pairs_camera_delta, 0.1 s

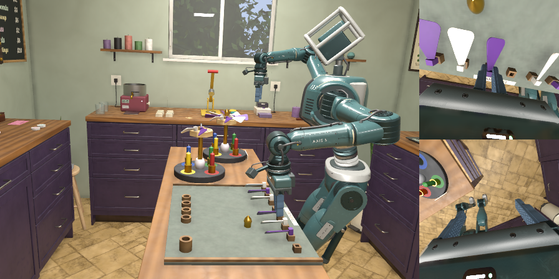R 260 -220 1865, -4 97 24, 24 -23 94, 110. L 206 212 1040, 6 97 25, -5 -25 97, 12. Base. Camera 1368, 4 -97 -24

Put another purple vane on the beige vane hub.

R: position x=+0 y=+0 z=+0 | L: position x=+0 y=-1 z=+0 grip=-12 | base forward=+0 left=+0 turn_left=+0.0
